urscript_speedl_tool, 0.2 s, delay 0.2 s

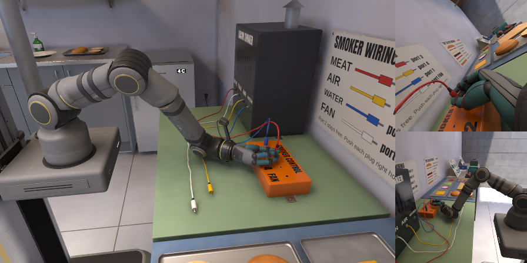R 203 388 604, 99 0 11, 11 -5 -99, 8, tips 13 26 105, 20 47 105, 5 46 105. Base. Camera 456, -1 46 89, 100 3 0

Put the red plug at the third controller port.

speedl(in_tool([-0.021, -0.004, -0.002, 0.00, 0.00, 0.00]), a=5)
rq_move(255)
set_thumb([-0.002, 0.012, -0.007])
set_index([0.000, 0.000, 0.000])
set_middle([0.001, -0.008, -0.005])
set_base([0.000, 0.000, 0.00])
